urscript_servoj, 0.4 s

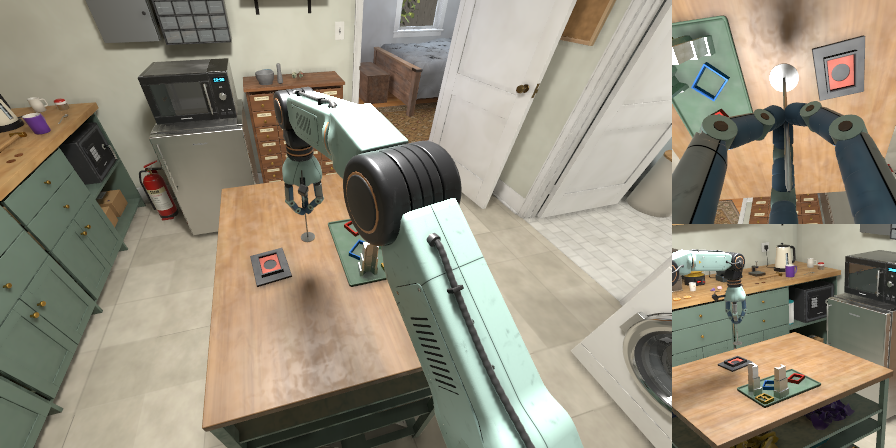R joints -10 43 52 -1 81 -42, 630 113 265, 0 0 -100, 61 79 0, 1, tips 0 -7 146, 9 4 147, -8 4 147. Torso joints 318. Base. Head -15 41. Camera 50 188 718, 73 -20 -66, -26 -97 0
servoj([-0.1808, 0.7494, 0.9016, -0.0149, 1.4173, -0.7262])
rq_move(253)
set_thumb([0.000, -0.007, 0.146])
set_index([0.009, 0.004, 0.147])
set_middle([-0.008, 0.004, 0.147])
set_torso([0.318])
set_base([0.000, 0.000, 0.0000])
set_head([-0.2642, 0.7192])

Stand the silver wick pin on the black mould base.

servoj([-0.1994, 0.7654, 0.9029, -0.0250, 1.3820, -0.7749])
rq_move(255)
set_index([0.006, 0.004, 0.145])
set_middle([-0.005, 0.003, 0.145])
set_base([0.000, 0.000, 0.0001])
